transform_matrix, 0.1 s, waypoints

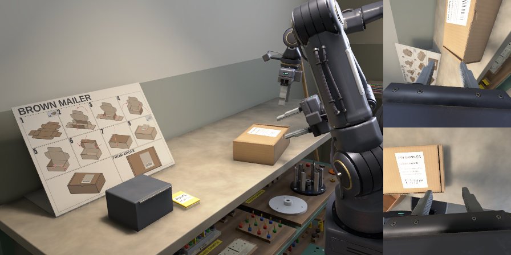R 427 -178 1013, 14 3 -99, 22 -97 0, 60. L 333 20 978, 88 20 -42, -41 -9 -91, 50. Base. Camera -99 1005 1297, 61 -74 -28, -78 -62 -5
right matrix: 0.965 0.223 0.138 0.427 0.221 -0.975 0.033 -0.178 0.142 -0.002 -0.990 1.013; gripper: 0.060
left matrix: 0.223 -0.415 0.882 0.333 -0.975 -0.093 0.202 0.020 -0.002 -0.905 -0.425 0.978; gripper: 0.050
base: 0.000 0.000 0.000

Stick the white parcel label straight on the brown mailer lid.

done
